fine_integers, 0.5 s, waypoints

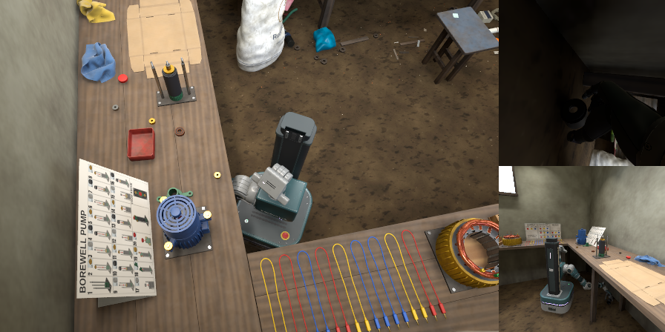R 145 -714 47, -72 10 -68, -14 -99 0, 53, tips 15 0 125, 15 93 126, 6 43 75, -10 40 66, -21 39 60. Base. Camera 629 46 2036, -41 -13 -90, -36 93 3
14495,-71401,4682,-28231,1898,12262,5296,1484,29,12476,1519,9311,12597,615,4340,7466,-962,4014,6587,-2101,3896,5979,0,0,0

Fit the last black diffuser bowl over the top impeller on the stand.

14529,-71388,3410,-28159,1938,12554,5295,1554,22,12474,1515,9315,12594,616,4341,7476,-966,4019,6524,-2079,3889,5984,-3,5,-1
